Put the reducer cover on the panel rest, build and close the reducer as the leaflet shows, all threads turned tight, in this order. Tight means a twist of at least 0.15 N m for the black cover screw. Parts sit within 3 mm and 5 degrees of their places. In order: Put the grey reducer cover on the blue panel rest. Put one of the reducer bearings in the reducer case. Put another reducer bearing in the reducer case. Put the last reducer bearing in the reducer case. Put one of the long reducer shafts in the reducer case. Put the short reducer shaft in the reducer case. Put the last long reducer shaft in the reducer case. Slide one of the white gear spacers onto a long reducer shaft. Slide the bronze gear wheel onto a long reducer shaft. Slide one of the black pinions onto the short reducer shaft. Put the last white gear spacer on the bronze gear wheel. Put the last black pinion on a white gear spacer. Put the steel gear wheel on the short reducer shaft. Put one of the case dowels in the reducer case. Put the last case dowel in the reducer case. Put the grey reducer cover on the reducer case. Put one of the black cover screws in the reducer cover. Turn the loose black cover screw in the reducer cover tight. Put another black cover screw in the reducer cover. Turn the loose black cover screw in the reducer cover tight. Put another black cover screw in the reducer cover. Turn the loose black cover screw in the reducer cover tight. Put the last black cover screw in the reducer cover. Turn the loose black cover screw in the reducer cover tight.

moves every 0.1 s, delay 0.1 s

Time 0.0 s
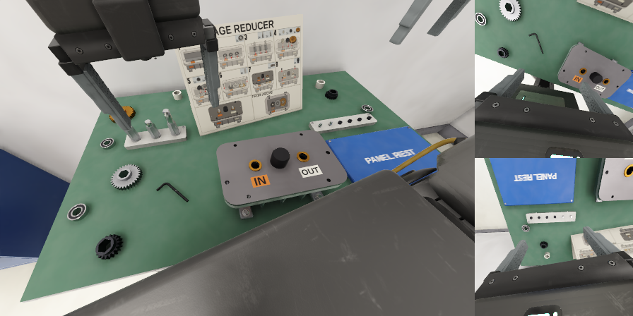C556 R594532350500600500408500462110e601469288 L475536293500600500592500538110e424462247

hold
R500498500 L500498500
R500495500e500495500 L500495500e500495500
R500490500e501490500 L500490500e500490500
R500485499e501485500 L500485499e499485501
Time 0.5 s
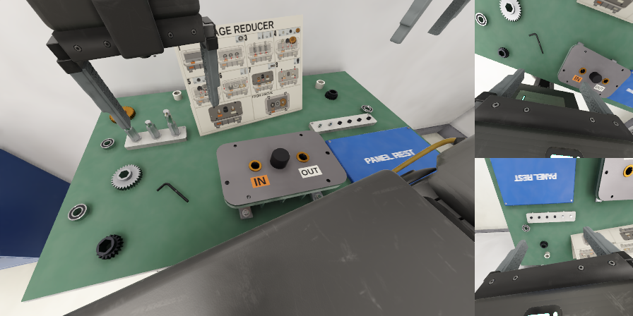C556 R594532350500600500408500462110e601470288 L475535293500600500592500538110e424462247

R500481499e500481500 L500481499e500482500
R500476500e498477500 L500477500e501478499
R499473500e496475500 L499473500e502476497
R499473500e496475500 L500473500e501476497
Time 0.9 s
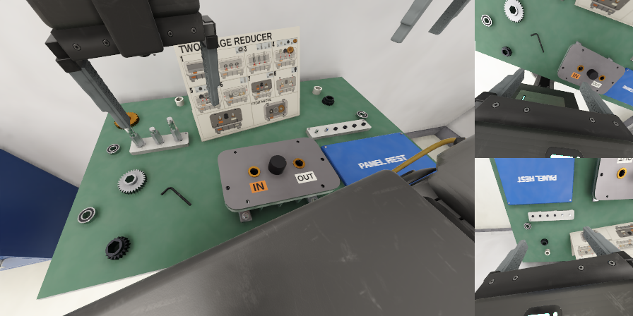C556 R594531350500600500408500462110e600470288 L475535293500600500592500538110e424463247

R500476500e499477500 L500477500e500477499
R500477500e500478500 L500478500e500478500
R500479500e501478500 L500478500e500478501
R500478500e501478500 L500478500e500478500
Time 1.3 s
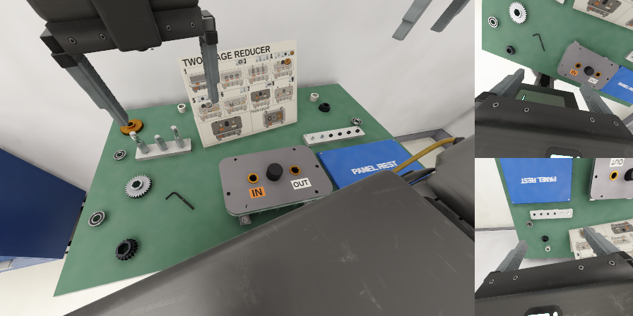C556 R594530350500600500408500462110e599469288 L475534293500600500592500538110e424462246

R500477499e500478500 L499478500e500478500
R500478500e500478500 L499478500e500478500
R500479500e500478500 L500478499e500478500
R500479500e501478500 L500479500e499478501
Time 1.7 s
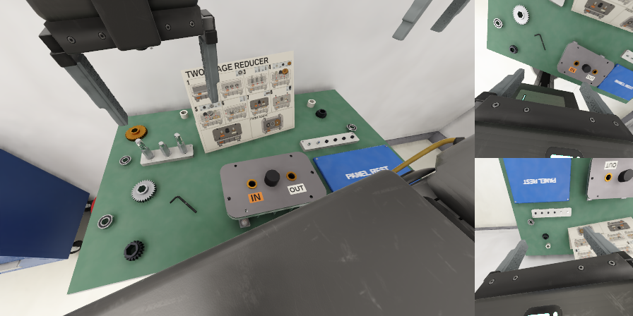C556 R594530350500600500408500462110e599469288 L475534293500600500592500538110e425462246

R500477500e500478500 L500478500e500478500
R500478500e501479500 L500479500e500479500
R499478500e500478500 L500478500e500478500
R499478499e500478500 L500478500e500478500
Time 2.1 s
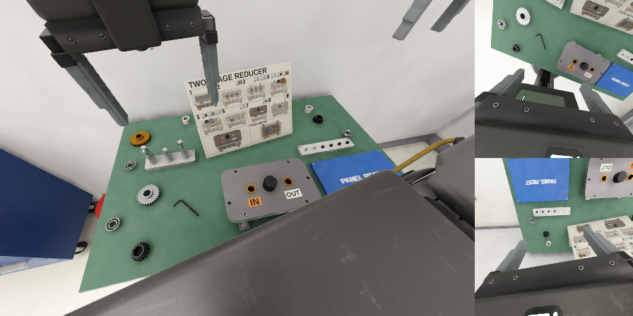C556 R594530350500600500408500462110e599469288 L475534293500600500592500538110e424462246

R500477499e500478500 L500477500e500478500
R500478500e500479500 L500478499e500478500
R500479500e501479500 L500479499e499479501
R500479500e500479500 L499479500e499479500
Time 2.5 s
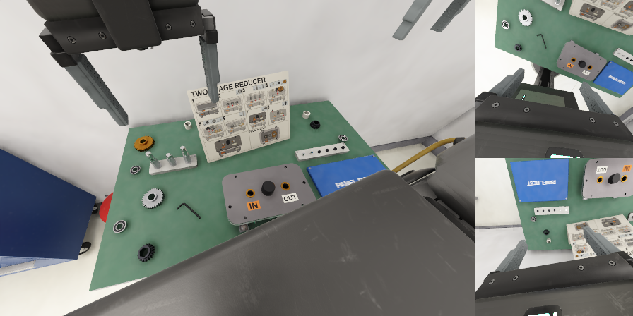C556 R594530350500600500408500462110e599469288 L475534293500600500592500538110e425462246

R500479500e500479500 L499479500e500479500
R500479500e500479500 L500479500e500479500
R500480500e501479500 L500480500e500479500
R500480500e502479500 L500480500e499479501
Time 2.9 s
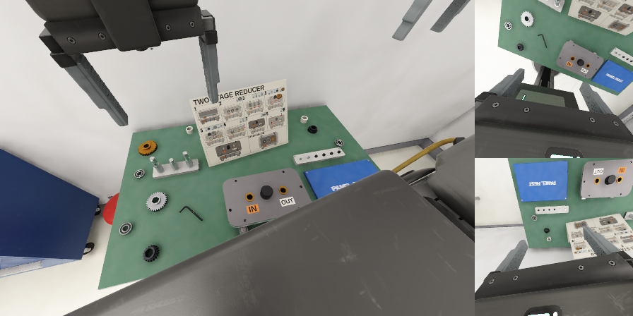C556 R594530350500600500408500462110e599469288 L475534293500600500592500538110e424462246

R500483500e505480500 L500483500e498479503
R499487499e505485500 L500488500e498484504
R499492500e503491500 L500492500e499491502
R500497500
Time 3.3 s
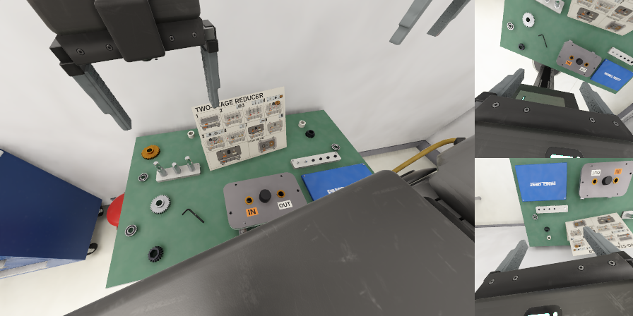C556 R593532350500600500408500462110e601470288 L475536293500600500592500538110e424462248

hold
hold
hold
B498500497
B492500487
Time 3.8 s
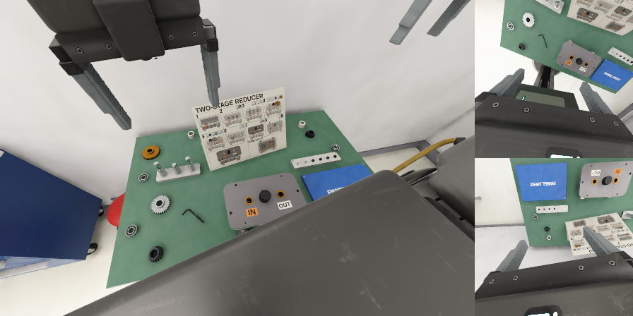C556 R594532350500600500408500462110e601469288 L475536293500600500592500538110e424462248

B483500472
R503499496 B473501455
B464502440
R506498493 L505498494 B458503431
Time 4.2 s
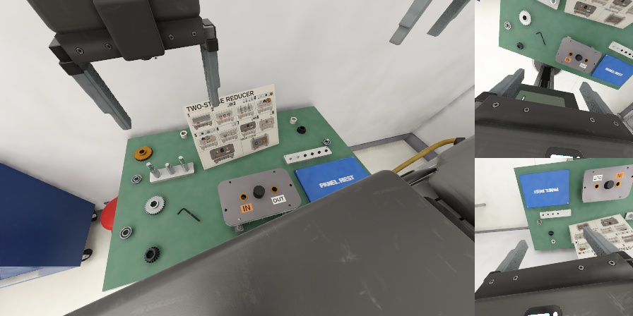C556 R594532350500600499408500462110e604469283 L475536293500600499592500538110e426462246

B456503428
B457503430
B459502435
B466502445
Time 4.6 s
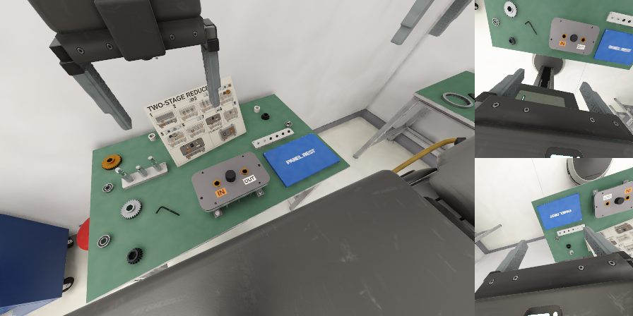C556 R594532350500600500408500462110e600469288 L475535293499600500592500538110e423462248

B474501458
R497500503 B484501475
hold
R495501505 L496501504
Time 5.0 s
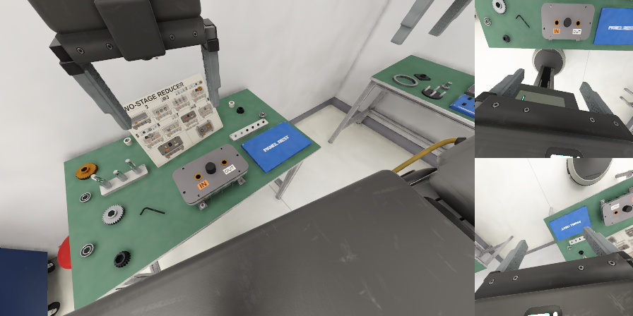C556 R594532350500600501408500462110e600470288 L475535293499600500592500538110e423462249

hold
hold
hold
hold
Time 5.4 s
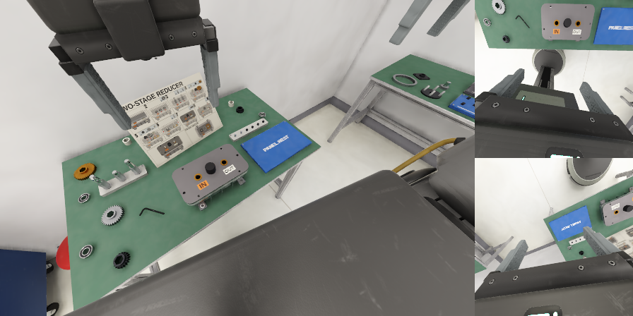C556 R594532350500600500408500462110e602469287 L475536293500600500592500538110e425462247

hold
hold
hold
hold
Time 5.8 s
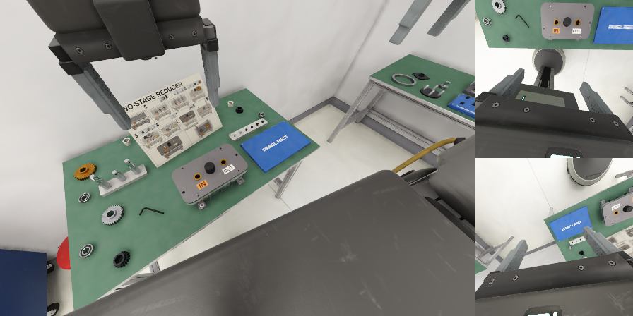C556 R594532350500600500408500462110e601469288 L475536293500600500592500538110e423462248

hold
R502500498
R504500498
R507502497501502501500
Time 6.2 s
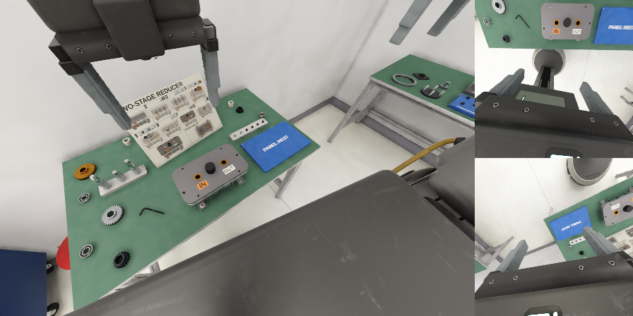C556 R594532350500600500408500462110e601469288 L475536293500600500592500538110e424462248

R511503496501503501500
R516505494502504502500
R521507492502504502500e517507486
R524510490502505503500e520509483
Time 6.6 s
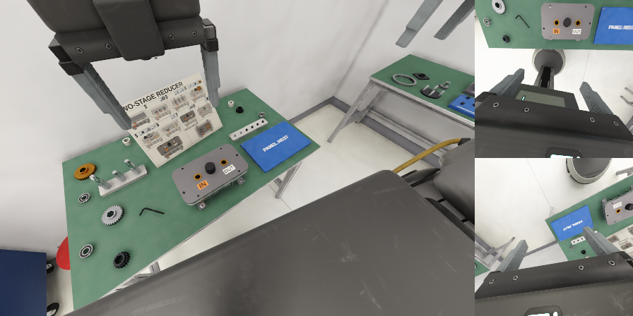C556 R598533349498600502406499465110e606471285 L475536293500600500592500538110e424462247

R526513489502506503500e523512482
R527516489503506504500e528516481
R526521488503506505500e529520480
R525526488503506506500e531524480
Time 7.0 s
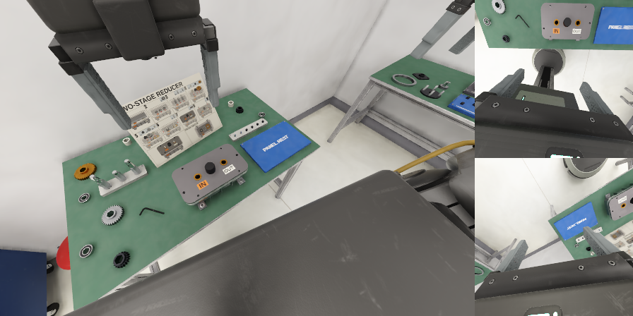C556 R609539345494600506404496472110e615476278 L475536293500600500592500538110e424462248

R523530488502506506500e532528481
R520534489502505507500e532531483
R515539491502505508500e531536484
R508542493502504508500
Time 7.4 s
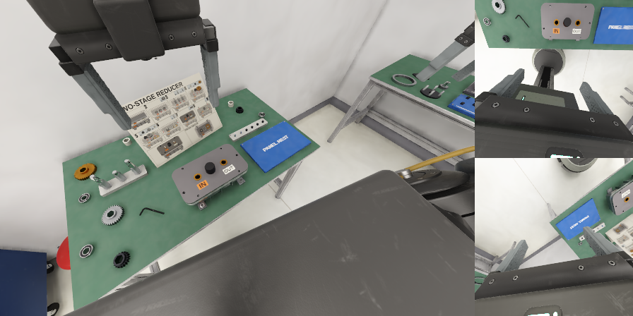C556 R618551340485598510403487480110e628488270 L475536293500600500592500538110e424462248

R501545496502503508500
R493547500502501509500
R483550504502498510500e525551502
R471555508501493510500e523557513
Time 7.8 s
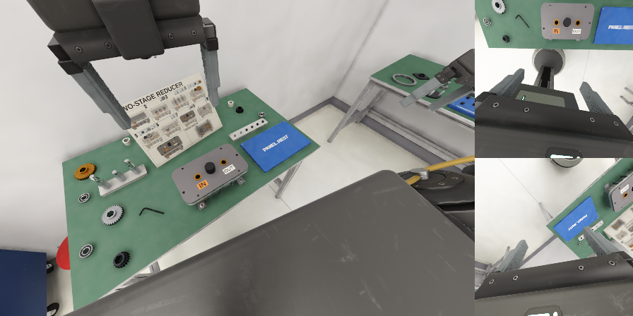C556 R619569338473595514404476483110e640505266 L475535293500600500592500538110e424462248

R457561513501485510500e518562530
R446562515500478509500e510561544
R437557515501473507500e500554553
R432549512502471505500e492548557
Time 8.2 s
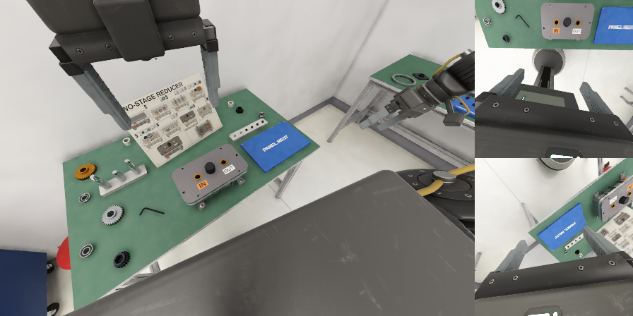C556 R603594343458590508414463466110e647529277 L475536293500600500592500538110e423462248

R430541509503469504500e484542561
R429533506505469502500
R431527504506468501500e471526559
R433522501507468500500e465517559 Le500500501
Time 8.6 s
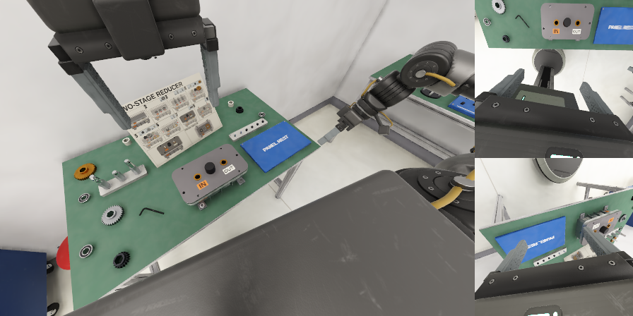C556 R575611347453588492438461432110e642547301 L475535293500600500592500538110e424462247

R439515501508468498500e460509556
R444511499509469497500e458501552
R450508497510469496500e456496547
R457505497511471495500e456490541
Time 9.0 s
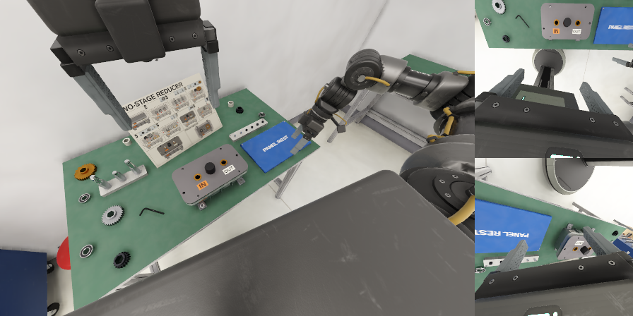C556 R549619347461590481476470408110e626552324 L475536293500600500592500538110e424462248

R464503498511472494500e455484536 Le500500499
R470502500510474493500e455481532
R476500501510476493500e459479526
R480498501510478493500e462478521
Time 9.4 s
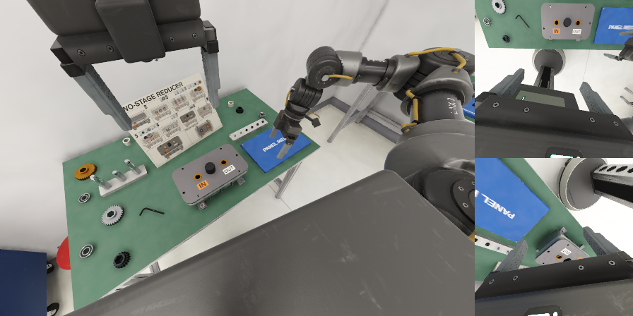C556 R534621347477596482513485402110e607546340 L475536293500600500592500538110e424462248

R484498502510479493500e464479517
R488497504509482493500e467480513
R491496504508485494500e470479508
R493496504507487494500e474482507
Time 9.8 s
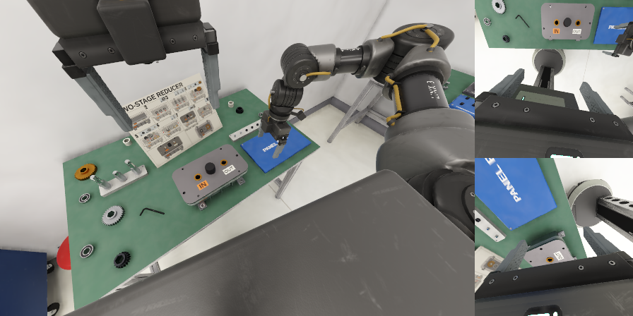C556 R527621348490599491541495409110e592538347 L475536293500600500592500538110e424462248

R495496503506489495500e479486505
R496496504505492496500e482487503
R498499503503494497500e489492502
R499499501
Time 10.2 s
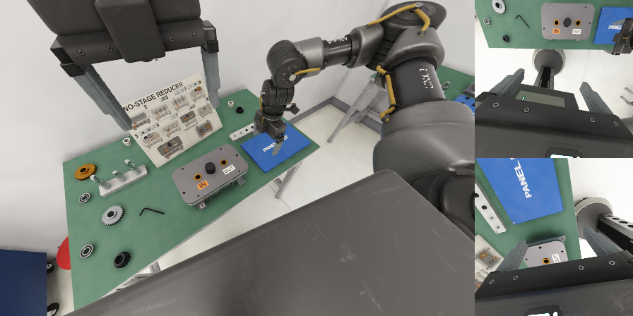C556 R525619349498600499554500416110e583531349 L475536293500600500592500538110e424462248

R500499500501499499500
R500500500
R500499500500500500500
hold
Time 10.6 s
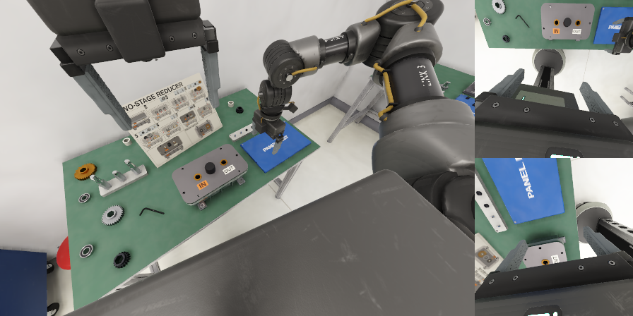C556 R524619350500600500557500418110e581530350 L475536293500600500592500538110e424462248

R499500500
R495501498e495497501 L496503499500498500500
R490501496500500500492e487492501 L492507499500496500496
R480501494e475486502 L483515499500493500500
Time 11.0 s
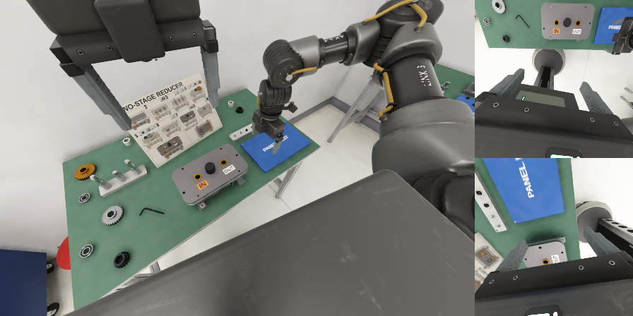C556 R524619349500600500557500418110e580530350 L475536293500600500592500539110e423462248

R469502491500500500482e466488504 L474522498500489500492
R457503488e456494506 L463529497500484500500
R448505484500500500488e447500506 L456536497500480500495
R442505482e441503504 L451542497500478500500
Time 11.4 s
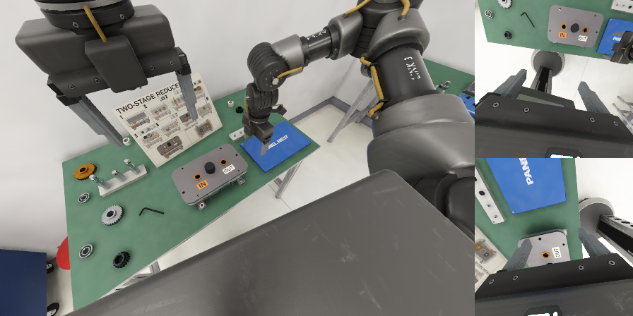C556 R512619346500600500557500418092e567525351 L465544292500600500585500553102e413465250

R439505481500500500491e438505500 L449544496500477500496
R440505481e439506496 L448544496500476500500
R443505482500500501494e443505492 L448544496500475500495
R452504485 L449545495500476500500
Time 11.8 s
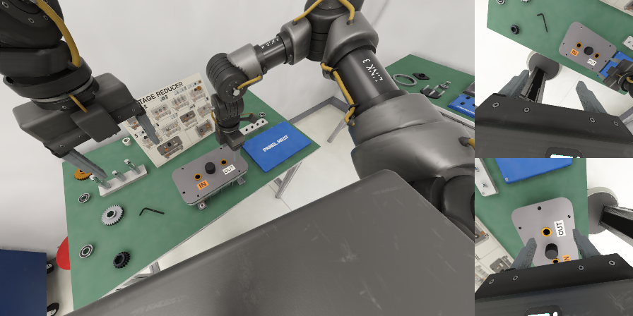C556 R488622339500600500557500418072e542527351 L445562291500600500563500577093e395474253

R462503488 L449545495500476500495
R474502491 L449545493500476501500e461531495
R483501495 L451544491500476501495e463531492
R492501497 L452544487500476501500e463533489
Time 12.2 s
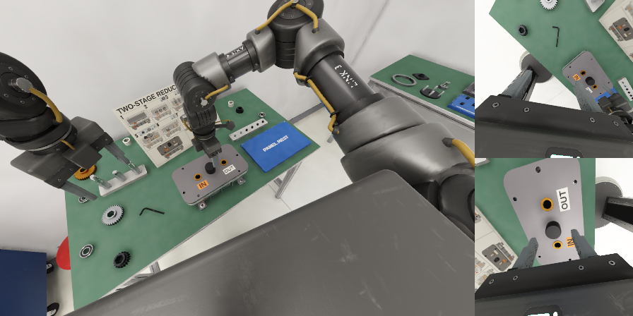C556 R472623333500600500557500418066e526529348 L424581289501600500533500594083e378487253

R498500499500500500497 L452544484501476501495e462535485
R500500500500500500497 L453545480501476500500e462541480
L453545477500475500496e459549474
L454544476500476500500e464549470
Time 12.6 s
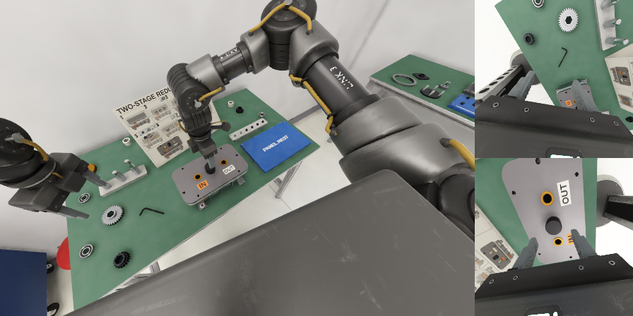C556 R469623333500600500557500418065e523529347 L404600283500600500499500600073e361502247

L454544475500476501495e468547465
L455544476500476501500e472550462
L455545475500476501495
L456543477500477501500
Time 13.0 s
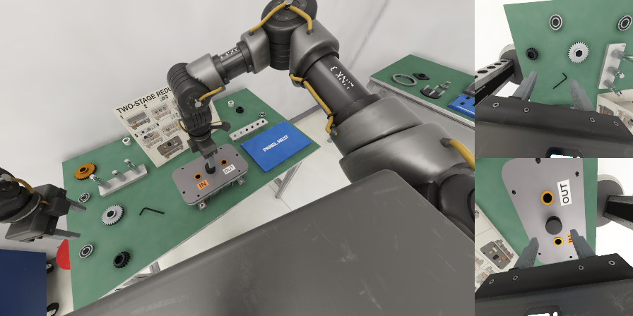C556 R470623333500600500557500418063e524529347 L385618273500600500465501594064e348523233

L458541478500478501500e487541459
L464533482501481501500e492532464
R501500500 L471527485501485500497e496524471
L481518491501490500500e499514484
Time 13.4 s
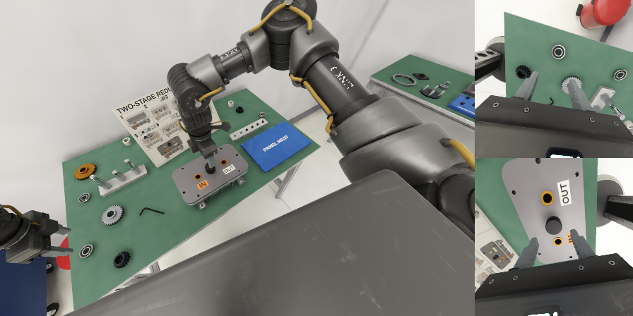C556 R470623333500600500557500418063e524529347 L370633264500600499440501580059e342539216

L488511494500494501500e499510490
L494505498500497501500e499503495
hold
hold
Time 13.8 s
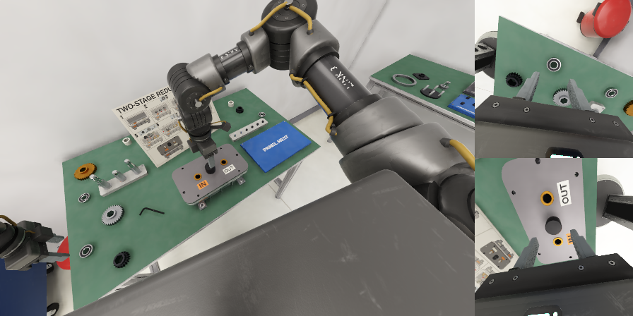C556 R470623333500600500557500418063e524529347 L362640260500600500430500571056e341544211

hold
hold
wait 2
L501499501
hold
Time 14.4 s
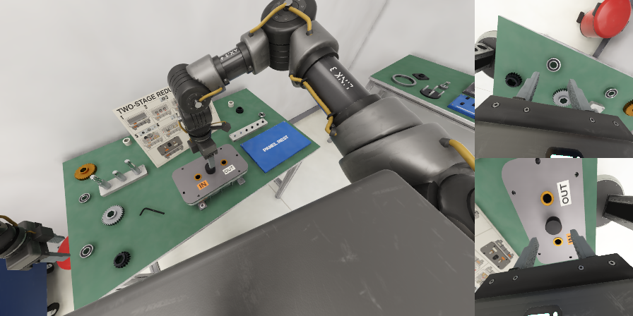C556 R470624333500600500557500418063e524530347 L362641260500600500430500571056e341544211

hold
L500500500
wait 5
R500505500
R501510501
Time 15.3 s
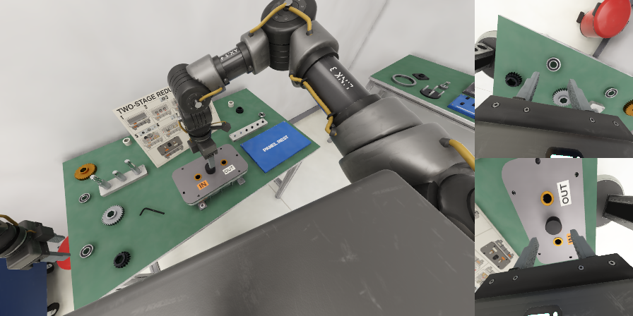C556 R470624333500600500557500418063e524530347 L362641261500600500430500571056e341544211

R501518501
R501523501500499500500
R501527500
R501526501
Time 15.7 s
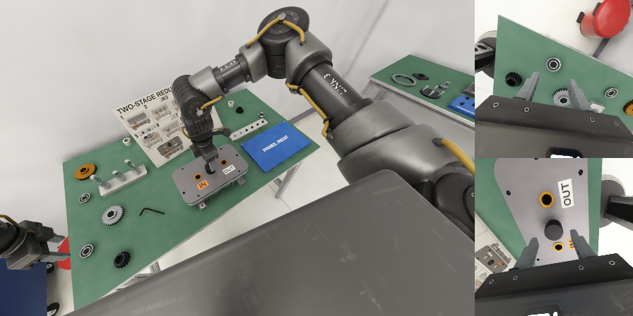C556 R470632333500600500558500418063e523535348 L362641261500600500430500571056e341544211

R500523500
R500520500
R500514500
R500509499
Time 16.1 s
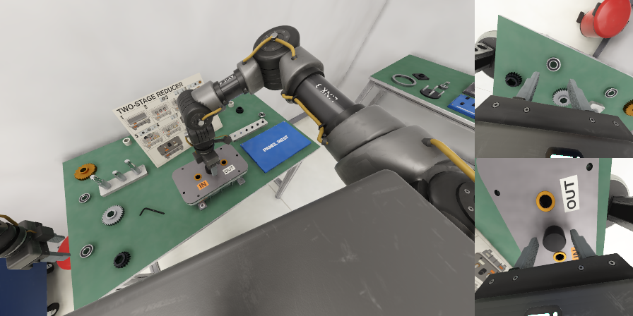C556 R470641333500600500558500418063e522542348 L362641261500600500430500571056e341544211

R500504499
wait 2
R500500500500500500460
R500500500500500500460
R500500500500500500460
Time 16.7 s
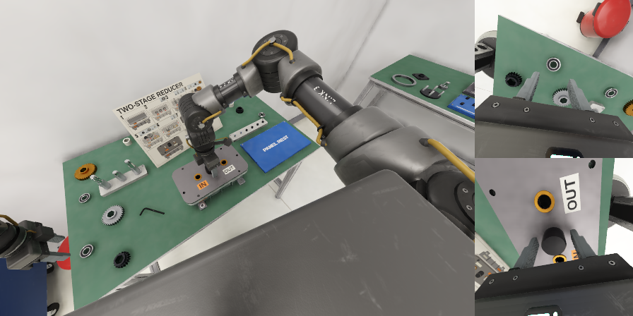C556 R470643333500600500558500418063e521544348 L362641261500600500430500571056e341544211

R500499500500500500460
R500499500500500500460
R500499500500500500490
R500499500500500500490
R500499500500500500490
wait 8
R500496500
R501492500
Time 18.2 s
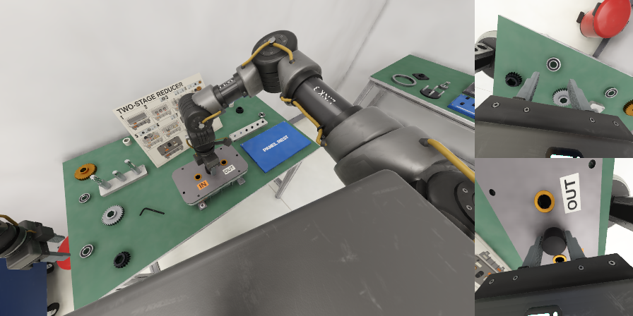C556 R470643333500600500558500418042e521544348 L362641261500600500430500571056e341544211

R502486501e501486499
R504481502
R510480505
R517478510
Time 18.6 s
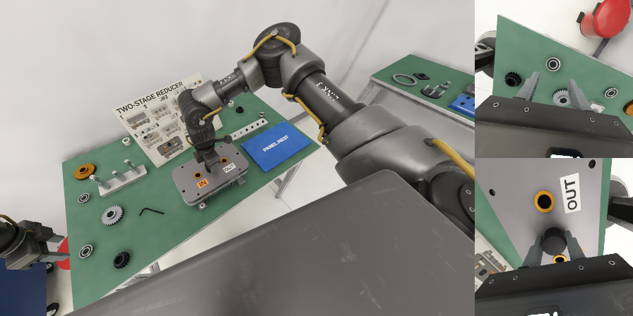C556 R471639333500600500558500418042e522540348 L362640260500600500430500571056e342543211

R526482516
R532486522
R539494525
R542497527
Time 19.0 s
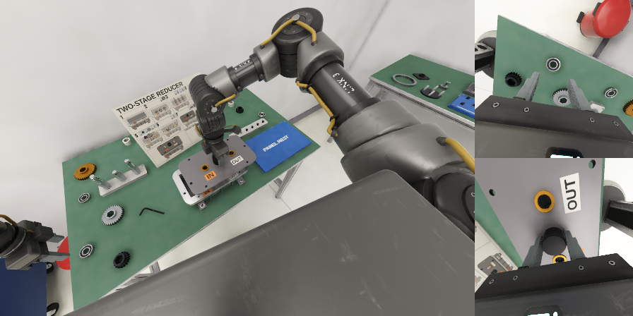C556 R480633340500600500558500418042e533535351 L362640261500600500430500571056e342543211

R545499528e545497506
R545499529e542497503
R545499529e541497501
R545499528e543499500
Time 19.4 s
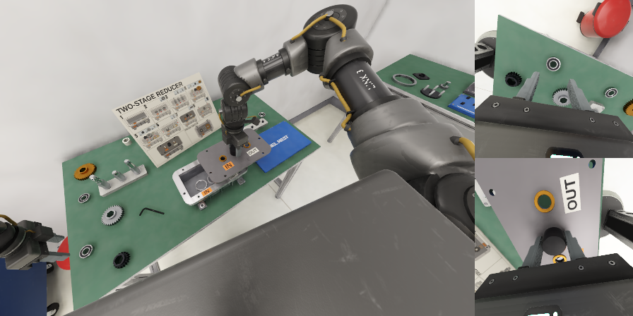C556 R497633351500600500558500419042e551535353 L362640260500600500430500571056e341543211

R544499528e540499498
R545499528e537499496
R544499528e534500495
R544498529e533498494
